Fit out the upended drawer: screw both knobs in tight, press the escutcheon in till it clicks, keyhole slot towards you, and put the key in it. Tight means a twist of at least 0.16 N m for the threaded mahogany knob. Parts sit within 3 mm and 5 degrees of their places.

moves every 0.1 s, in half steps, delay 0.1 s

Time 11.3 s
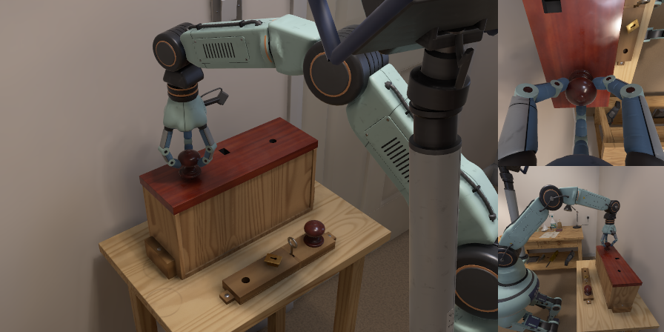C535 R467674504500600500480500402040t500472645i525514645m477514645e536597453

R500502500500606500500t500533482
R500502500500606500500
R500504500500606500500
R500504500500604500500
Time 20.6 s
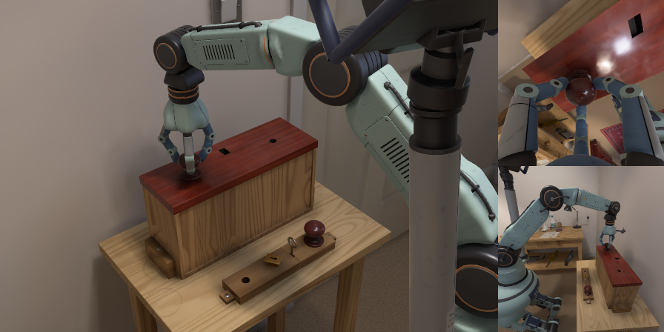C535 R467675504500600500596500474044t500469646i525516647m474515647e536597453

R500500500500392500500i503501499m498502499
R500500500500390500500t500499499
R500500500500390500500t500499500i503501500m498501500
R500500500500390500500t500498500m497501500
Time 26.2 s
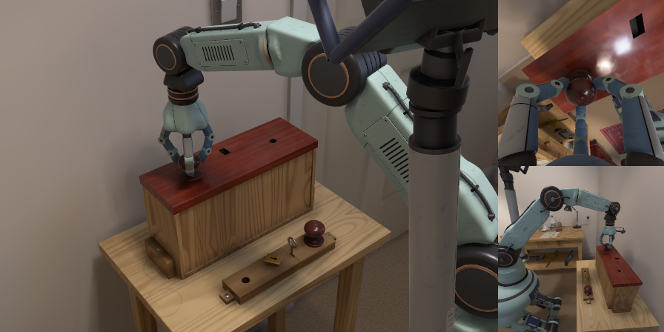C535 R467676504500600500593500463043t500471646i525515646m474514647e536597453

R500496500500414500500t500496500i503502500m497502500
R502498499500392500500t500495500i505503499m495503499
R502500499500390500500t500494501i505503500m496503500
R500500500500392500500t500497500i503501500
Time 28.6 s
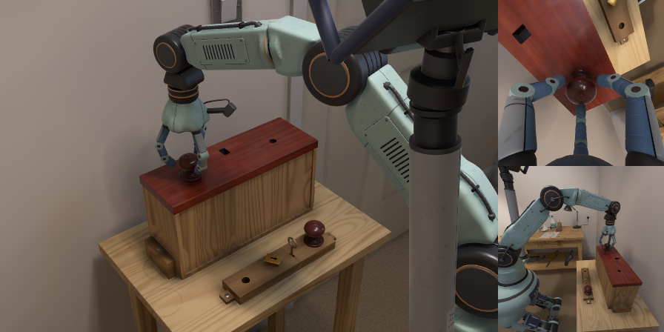C535 R467675504500600500478500402054t500465646i531517646m469518647e536597453

R500500500500398500500t500504500i496498500m504498500
R500500500500436500500t500504500i496498500m504498500
Rt500500501i499500500m501500500
Rt500513495i483490493m517490493
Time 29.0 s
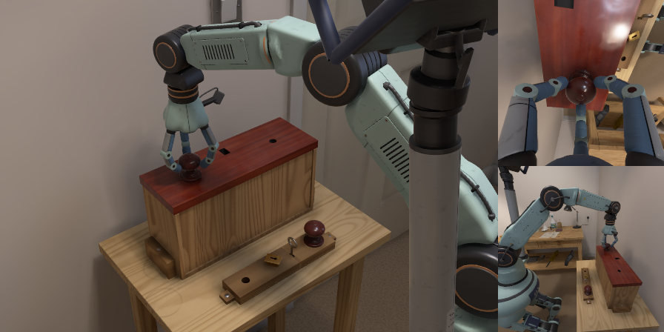C535 R467675504500600500526500404046t500469647i526516646m473515647e536597453

Rt500527487i468481481m533481480
Rt500535480i459476469m541476469
Ri461477470
Rt500533482
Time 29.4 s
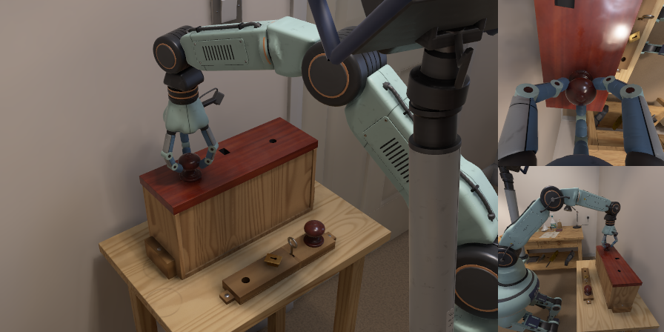C535 R467676504500600500526500403040t500472645i524514645m476514645e536597453

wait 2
R499496498501544502500
R499496498501590502500
R500496500500608500500
R500496500500610500500
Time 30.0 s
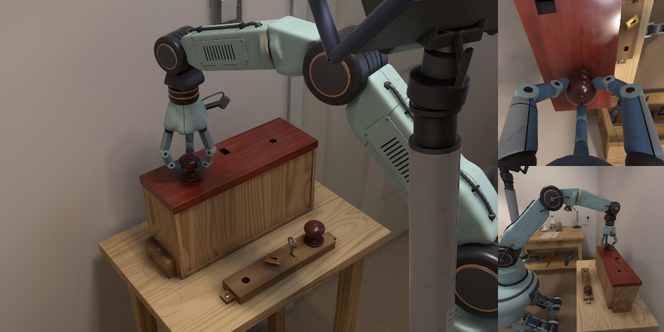C535 R467676504500600500473500404040t500472645i525514645m476515645e536597453

R500496500500610500500
R500496500500610500500
R500496500500610500500
R500496500500610500500
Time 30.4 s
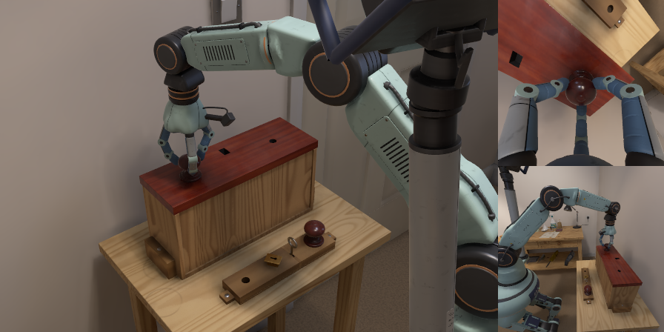C535 R467676504500600500416500446040t500472645i525513645m476515645e536597453

R500496500500612500500m538475471
R500496500500610500500
R500496500500610500500
R500496500500610500500
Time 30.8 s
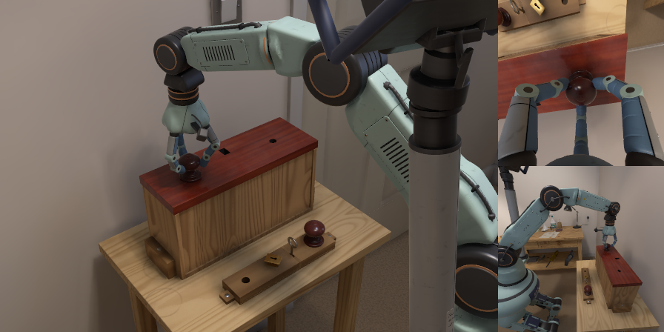C535 R467676504500600500407500536040t500472645i524513645m476514645e536597453

R500496500500608500500
R500496500500608500500
R500496500500610500500
R500496500500610500500
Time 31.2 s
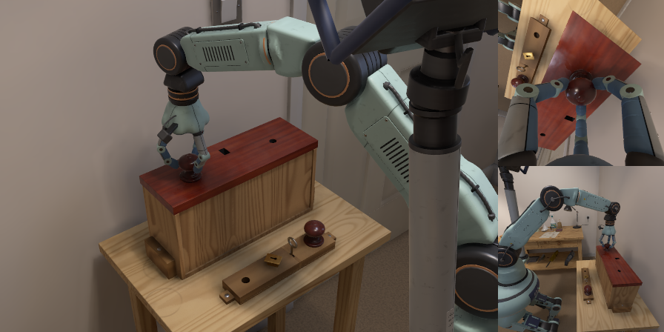C535 R467676504500600500463500593040t500472645i524514645m476514645e536597453

R500496500500610500500
R500496500500606500500
R500496500500586500500
R500496500501568502500
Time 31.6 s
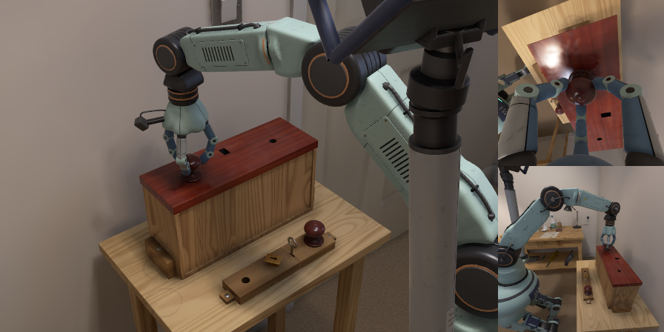C535 R467677504500600500537500593040t500472645i524514645m476514645e536597453

R500496500501558502500
R500496500500556500500
R500496500500556500500
R500496500500556500500
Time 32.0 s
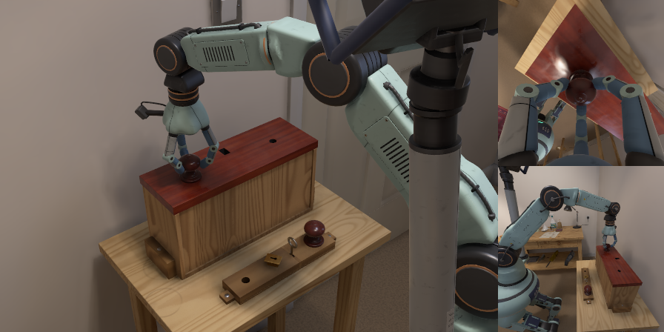C535 R467677504500600500569500573040t500472645i525513645m476515645e536597453

R500496500500556500500
R500496500500554500500i459480471m536473471
R500496500500542500500
R500500500500488500500i457484471m533470471
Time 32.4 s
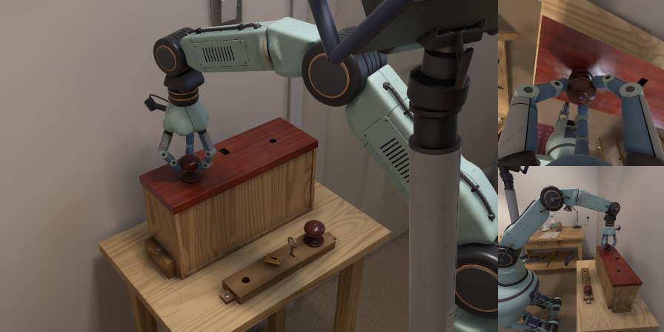C535 R467677504500600500591500541040t500472645i527509645m480518645e536597453

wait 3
Ri459484472m535470471
Rt500523490i471487485m526481484
Rt500506498i492497498m507494498
Rt500498500i501501500m499500500
Rt500497500i502502500m497501500
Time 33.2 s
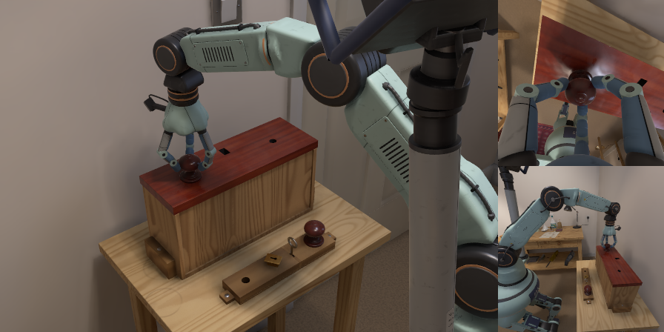C535 R467677504500600500587500549043t500470646i527512646m476517646e536597453

Rt500494500i505504500m493503500
R500498500t500491500i506506500m491503500
R500498500t500494501i506506501m493502501
Ri503504501
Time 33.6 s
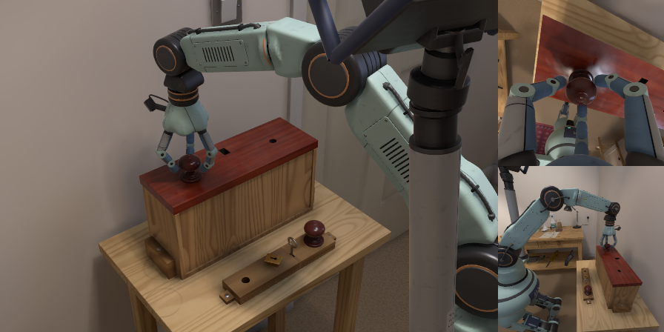C535 R467676504500600500587500549059t500462646i533517646m468520646e536597453

hold
hold
R500492500500496500500
R500470500500488500500
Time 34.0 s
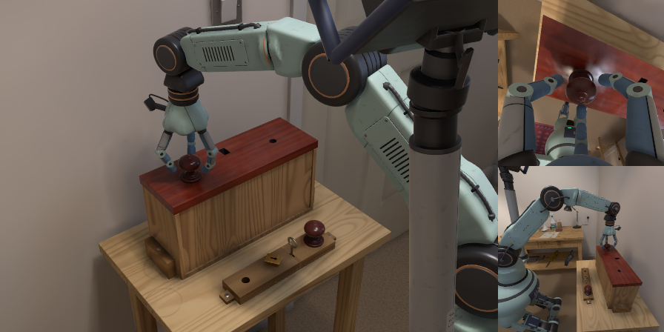C535 R467676504500600500587500550062t500461647i534519647m467520647e536597453

R510452498501480502500t500501500i498499500m502498500
R535448495506470504500t500507499i491495498m509494498
R564456491512462508500t500502500i497499500m503498500
R587474488515462509500i501501500m498501500
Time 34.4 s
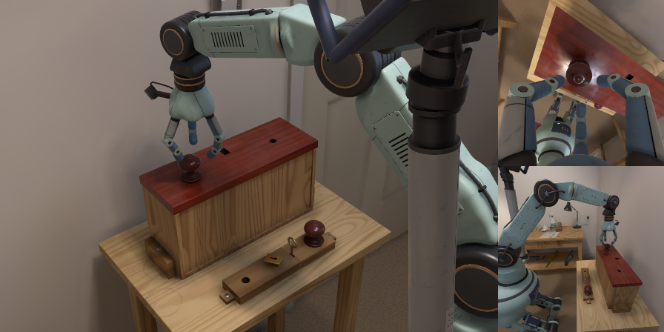C535 R474666503497600504574500568051t500465646i529516646m472516646e545587448

R600492484517464508500i503502501m496502501
R605500484518464507500
R605502484520466506500t500499500
R605502484522466506500
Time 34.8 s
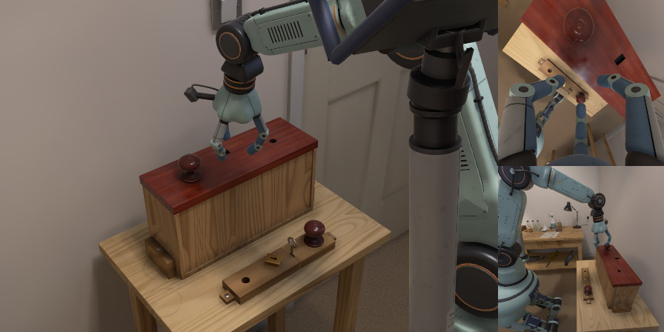C535 R499665500486597518550491586057t500463646i532518647m468518647e565573435

R602504483523466503500
R603512485525464502500
R600524489523462498500
R588540496516460493500
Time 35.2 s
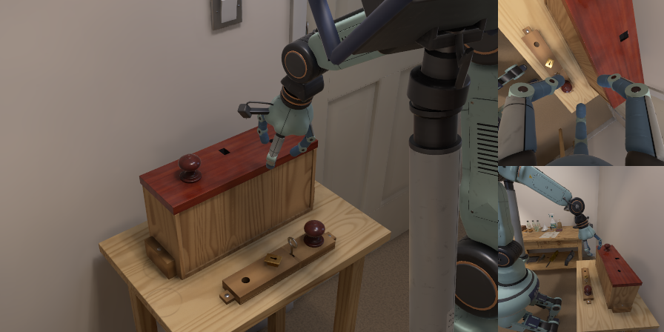C535 R518667497478593530529477593058t500463646i532518647m468518647e581566421

R572558505506460484500
R554578513494460476500
R539590518484460474500
R527594521482462475500
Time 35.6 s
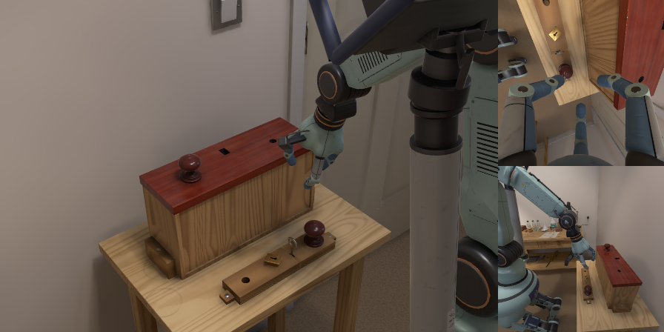C535 R532686500485597519492480598058t500463646i532518647m468518647e577568427

R520598522483466477500
R515598520482470479500
R509592516481476482500
R504576509484486488500
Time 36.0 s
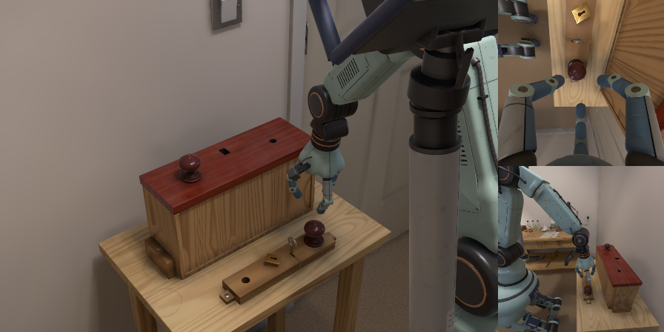C535 R535704503496600505471494596058t500463646i532518647m468518647e566577448

R502552504490496491500
R502524499496500495500
R499506498
R500500500
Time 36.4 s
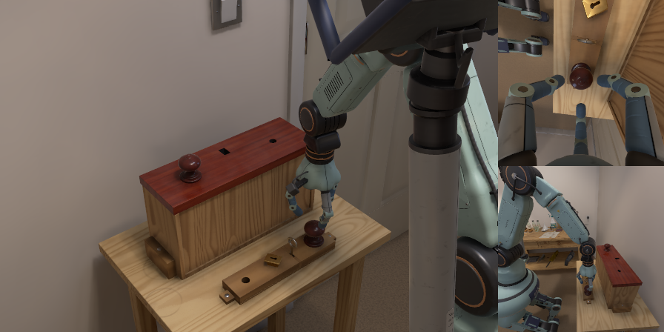C535 R535711503500600500469500595058t500463646i532518647m468518647e562582454

hold
R500500500
hold
R500502500
hold
R500502500
hold
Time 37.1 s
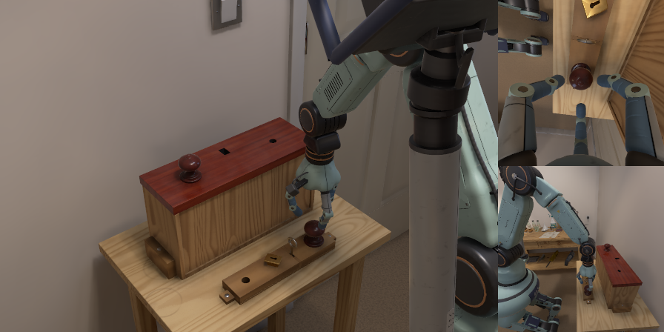C535 R535712503500600500470500595058t500463646i532518647m468518647e562582454

hold
R500518500
R499536503
R499540503
R500534500
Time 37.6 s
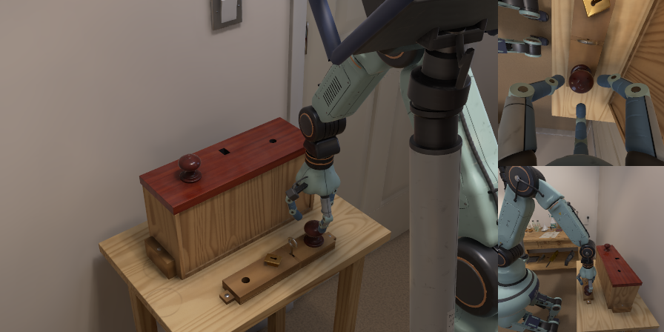C535 R535717503500600500470500595058t500463646i532518647m468518647e560585457

R500528500
R500522500
R500512500
hold
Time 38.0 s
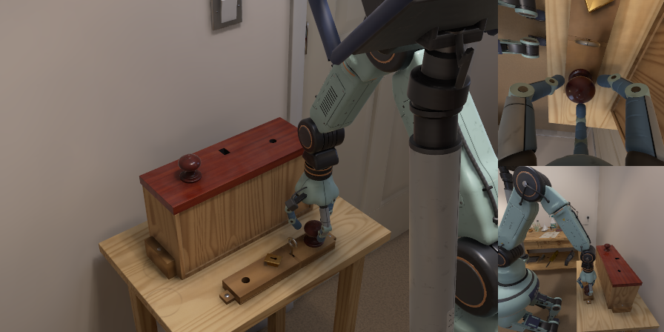C535 R535722503500600500470500595058t500463646i532518647m468518647e559587460

hold
Rt500506500i495497500m505497500
Rt500510500i491495500
Rt500505500i496498500m505497500
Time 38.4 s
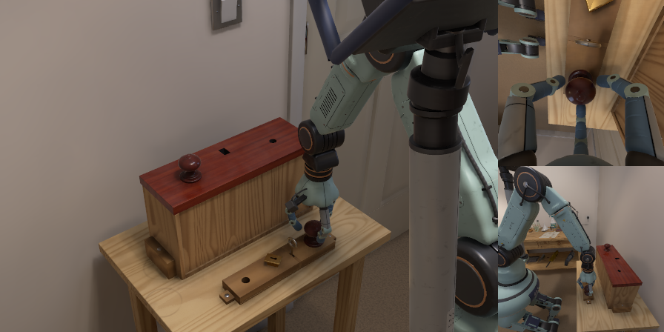C535 R535722503500600500470500595046t500470647i527515647m472516647e559587460

Rt500505500i495498500m505497500
Rt500502499i497498499m503498499
Rt500508498i490494497m509495497
Rt500512495i484490493m515492493
Rt500514495i483490492m517491493
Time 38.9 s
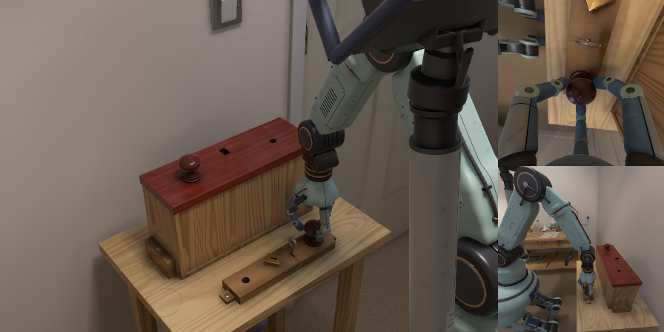C535 R535722503500600500470500595042t500472646i525515646m475515646e559587460

Rm516491493
hold
Ri484490493
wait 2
R500482500
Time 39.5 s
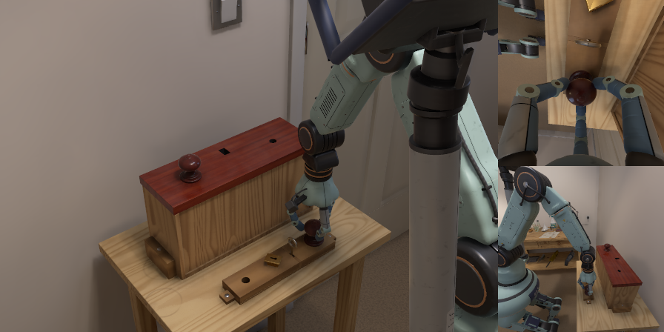C535 R535722503500600500470500595042t500472646i525514646m475515646e559587460

R500462500500496500500
R502448499505478502500
R501440497511456504500
R503428497517434503500
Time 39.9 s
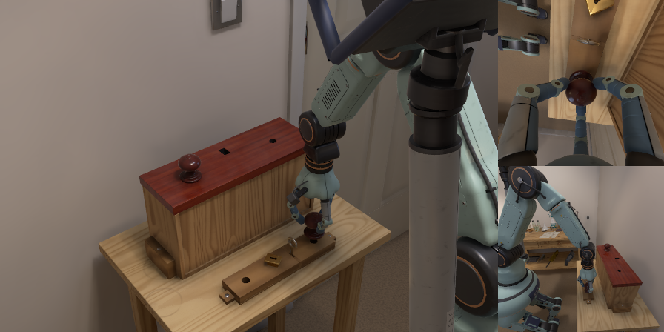C535 R536714503498600503458497591042t500472646i525514646m475515646e563581453

R503420497521422504500
R503414497522416501500
R504414498523416498500
R502416499526418495500
